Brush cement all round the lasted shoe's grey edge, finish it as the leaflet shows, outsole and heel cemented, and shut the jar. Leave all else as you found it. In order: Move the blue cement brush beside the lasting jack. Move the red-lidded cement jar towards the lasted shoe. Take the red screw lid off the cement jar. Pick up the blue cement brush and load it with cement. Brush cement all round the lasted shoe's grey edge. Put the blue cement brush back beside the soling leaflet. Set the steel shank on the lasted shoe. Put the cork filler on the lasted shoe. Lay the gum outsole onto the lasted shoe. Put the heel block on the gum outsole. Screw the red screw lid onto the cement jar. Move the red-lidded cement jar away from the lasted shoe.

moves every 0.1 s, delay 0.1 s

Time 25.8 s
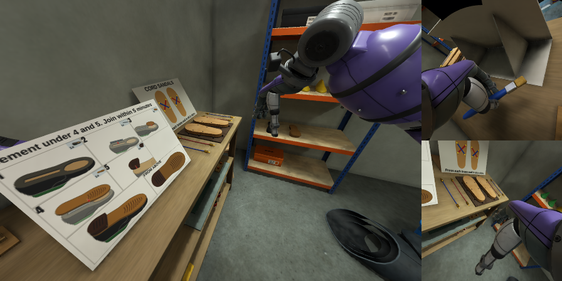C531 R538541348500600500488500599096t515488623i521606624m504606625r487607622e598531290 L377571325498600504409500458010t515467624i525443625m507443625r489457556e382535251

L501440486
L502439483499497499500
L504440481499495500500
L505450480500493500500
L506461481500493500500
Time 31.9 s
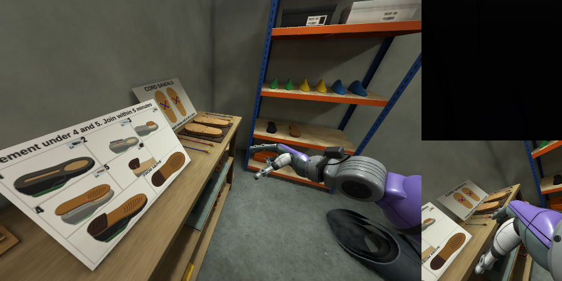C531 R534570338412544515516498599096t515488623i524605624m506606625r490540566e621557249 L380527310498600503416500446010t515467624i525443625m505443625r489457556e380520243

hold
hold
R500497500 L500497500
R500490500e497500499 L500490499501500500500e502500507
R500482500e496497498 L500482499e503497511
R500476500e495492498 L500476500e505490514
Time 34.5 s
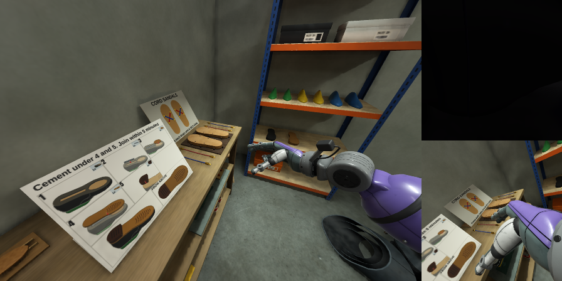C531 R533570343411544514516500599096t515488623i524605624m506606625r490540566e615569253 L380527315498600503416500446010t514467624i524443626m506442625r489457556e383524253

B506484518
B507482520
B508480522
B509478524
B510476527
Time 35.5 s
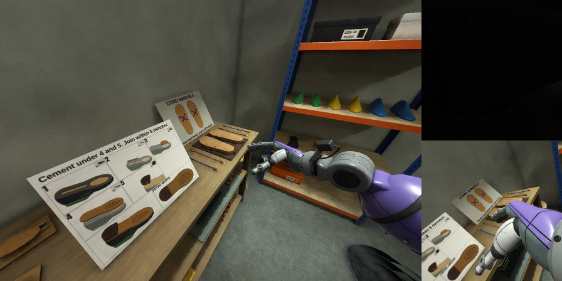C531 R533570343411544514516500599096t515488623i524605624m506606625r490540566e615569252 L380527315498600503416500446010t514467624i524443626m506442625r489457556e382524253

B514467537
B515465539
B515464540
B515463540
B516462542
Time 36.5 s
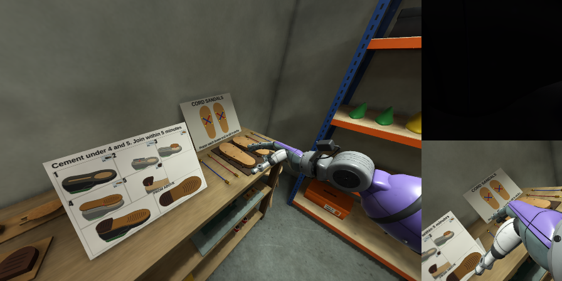C531 R533570343411544514516500599096t515488623i524605624m506606625r490540566e615569253 L380527315498600503416500446009t515467624i524443626m507442625r489457556e382524253

B518459545
B518459546
B518458547
B517459546
B517459546
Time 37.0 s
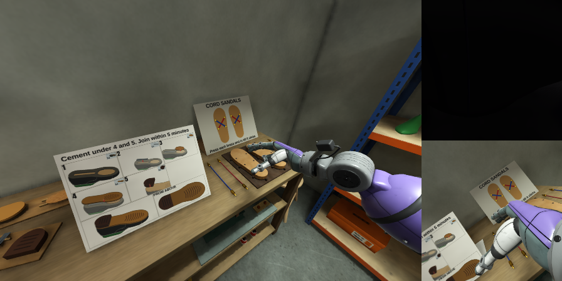C531 R533570343411544514516500599096t515488623i524605624m506606625r490540566e615569252 L380527315498600503416500446009t515467624i524443626m507442625r489457556e382524253

B517459545
B518459545
B518460545
B516461543
B516461543
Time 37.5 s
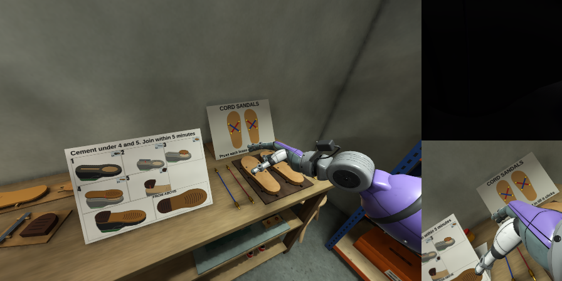C531 R533570343411544514516500599096t515488623i524605624m506606625r490540566e615569252 L380527315498600503416500446009t515467624i524443626m507442625r489457556e382524253

B516462542
B516463541
B515465539
Lt504481493 B514466538
B514467538
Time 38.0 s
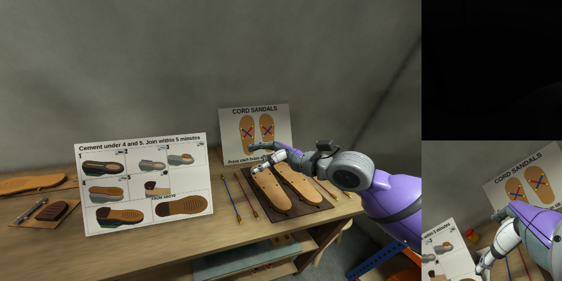C531 R533570343411544514516500599096t515488623i524605624m506606625r490540566e615569252 L380527315498600503416500446009t515467624i524443626m507442625r489457556e382524252

B513468535
B512469534
B511472531
B511474530
B510475527
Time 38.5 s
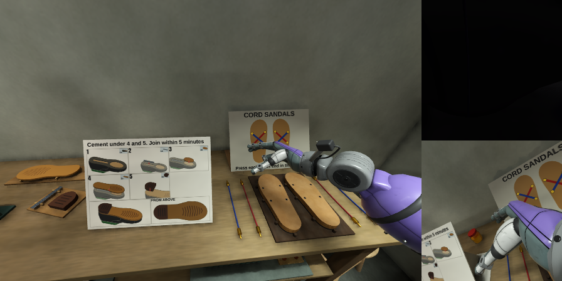C531 R533570343411544514516500599096t515488623i524605624m506606625r490540566e615569252 L380527315498600503416500446009t516467624i524443626m507443625r489457556e382524253

B510476526
B509478524
B508481522
B507483519
B506485517
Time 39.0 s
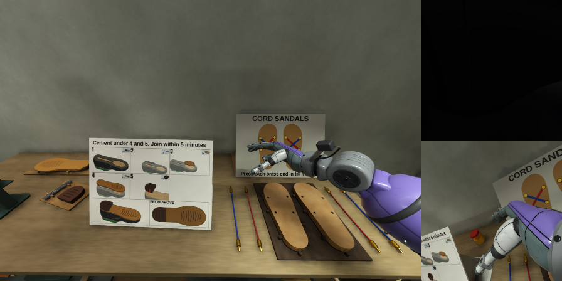C531 R533570343411544514516500599096t515488623i524605624m506606625r490540566e615569252 L380527315498600503416500446009t516467624i524443626m507443625r489457556e382524253

B505487514
B504489512
B503491510
B503493508
B502495505
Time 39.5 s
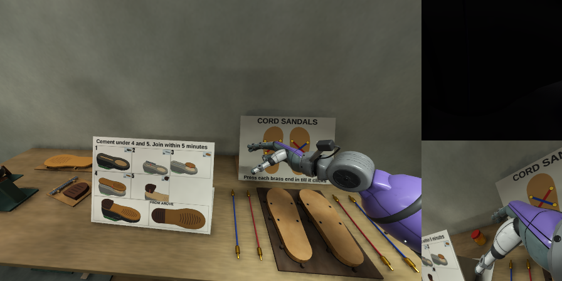C531 R533570343411544514516500599096t515488623i524605624m506606625r490540566e615569252 L380527315498600503416500446009t516467624i524443626m507443625r489457556e382524253

hold
hold
hold
hold
hold
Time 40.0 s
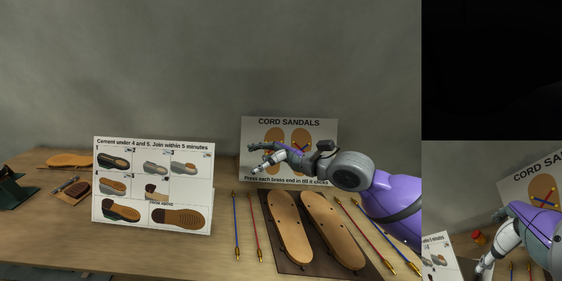C531 R533570343411544514516500599096t515488623i524605624m506606625r490540566e615569253 L380527315498600503416500446009t516467624i524443626m507443625r489457556e382524253

R496501506t500501500i500497501m500499500 L503503501500497500500
R489502513t500505501i500495501m500495500 L507508501500494500500
R479504524 L514515501500488500500e488512477
R471506533t500506502m500499500 L519521502500483499500e487513469
R464507542500500500500t500501501m500498500 L525527502500479499500
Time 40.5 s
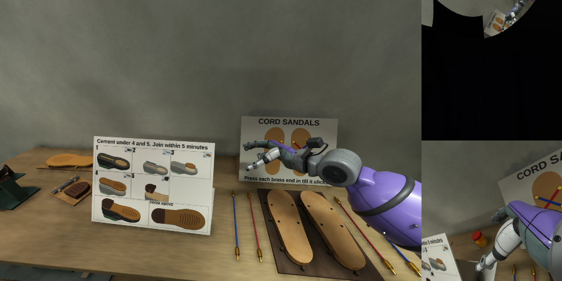C531 R529571348411544514515500599095t515492624i524601625m506602625r490540566e610573259 L383530315497600503421499439009t516467624i524443626m507443625r489457556e380527248

R459508546 L528530503500477498500
R457511547500500500500 L529531503500476498500
R458515544 L528530502500477498500
R457523542 L528529502500477499500
R459531537 L527528502500478499500t502481494
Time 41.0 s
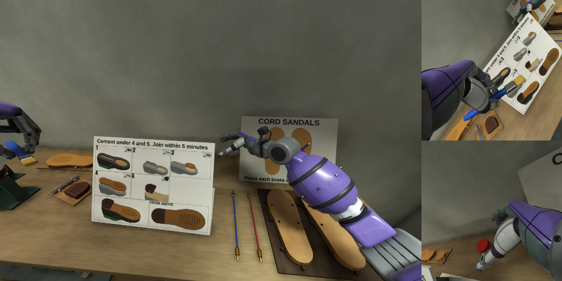C531 R508576371411544512514500599093t515493625i524600625m506601625r490540566e586582280 L397545317498600501451500413009t516467624i524443626m507443625r489457556e375533233

R465537530 L527529503500478498500
R473538523 L528529503500477498500
R484540514 L526527502500478499500
R492541508 L523523502501481499500
R498539503 L517518502500486499500
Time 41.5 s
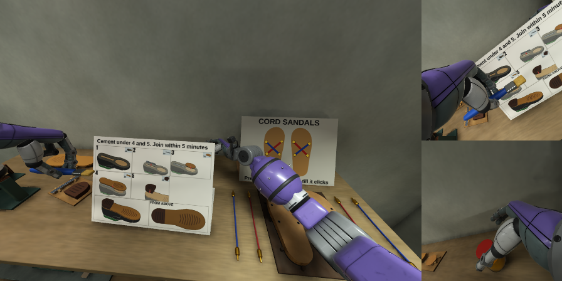C531 R492594385411544513514500599093t515493625i524600625m506601625r490540566e567584289 L411560318499600500490500401010t515467624i524443626m507443625r489457556e375535231

R499533501500500500500 L511511501500491499500
R501525501 L505505500500496500500
R501517500
R500508500 L501500500500500500500
L500500500
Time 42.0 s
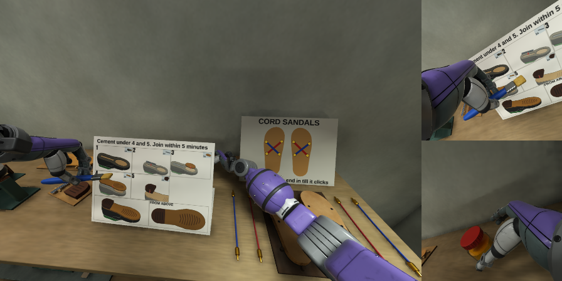C531 R491609386411543513514500599093t515493625i524600625m506601625r490540566e563586288 L416565318500600500505500400010t515467624i524443626m507443625r489457556e375537234

hold
hold
R498502500t500502500i500499500m500499500
R493505501t500509502i500495501m500495500r500501498
R486509502t500502500i500498500m500498500r501500500
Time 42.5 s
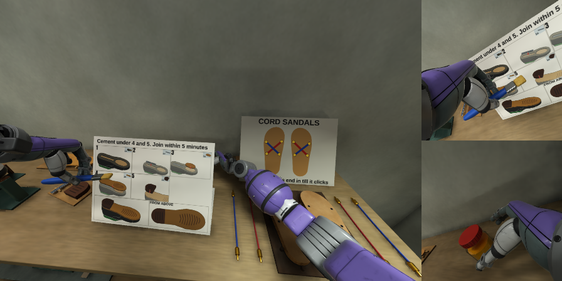C531 R490611386411544513514500599091t515494625i524600625m506600625r490540566e562587288 L416565318500600500505500400010t515467624i524443626m507443625r489457556e375537234

R479513503t500499499i500501500m501500500 Lt502481493i498509497m499510495
R477514503r500500501
R478513503500500499500t500499499i500498500m500497500
R485508503t500505500i500496500m500495500
R490505502t500506500i500496500
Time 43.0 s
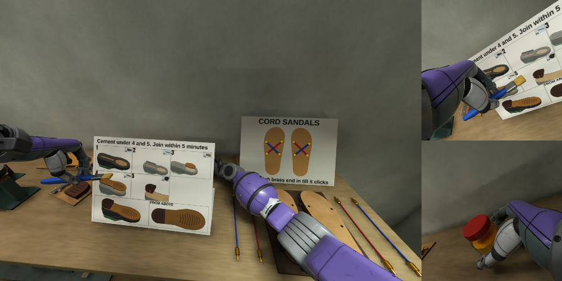C531 R480617387411544512514500599087t515496624i524598626m506597625r490540566e552586290 L416565318500600500505500400010t515467624i524442626m507443625r489457556e375537234

R496502501t500506500i500496500m500495500
Rt500505500i500496500m500495500
Rt500505500i500496500m500495500
Rt500505500i500496500m500495500
Rt500505500i500496500m500495500
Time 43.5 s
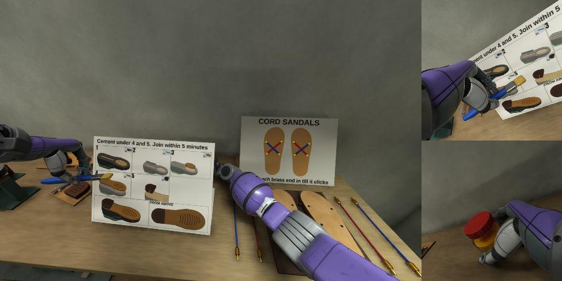C531 R478618387411544513514500599071t515505624i524591626m506589625r490540566e549585290 L416565318500600500505500400010t515467624i524442626m507443625r489457556e375537234

Rt500505500i500496500m500495500
Rt500505500i500496500m500495500
Rt499500500i500496500m500495500
Rt500499500i500496500m500499500
Ri500496500
Ri500496500m500501500
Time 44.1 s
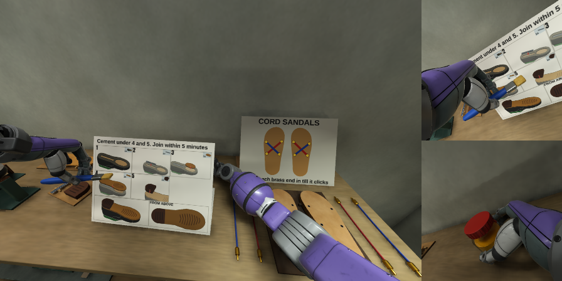C531 R478618387411544513514500599062t515507624i524584626m506584625r490540566e549585290 L416565318500600500505500400010t515467624i524442626m507443625r489457556e375537234

Ri500500499
Rt501518499i499492499m500491498r500500499
Rt502536494i499484498m499483496r500500497
Rt504548486i498476496m499476493
R500497500t504546487r500500497
R501493500t504547485i498474495m500475493r500500497
R501486500e510497502
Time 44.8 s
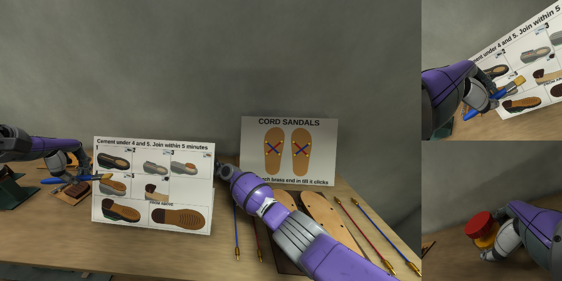C531 R478617387411545513514500599057t515511624i523582625m506582625r490540563e549585290 L416565318500600500505500400010t515467624i524442626m507443625r489457556e375537234

R502482500t504547485r500500497
R502482500r500501497
R501489500
R500494500r500501497
hold
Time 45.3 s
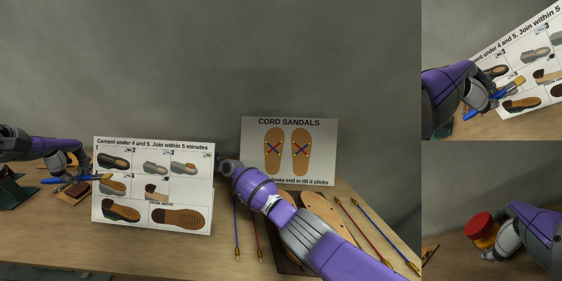C531 R479610387411544513514500599056t514511624i524582625m507582625r490541558e553584291 L416565318500600500505500400010t515467624i524442626m507443625r489457556e375537234

hold
Rt506547485r500501499
R501499499
R504496499
R509491498
R517483497
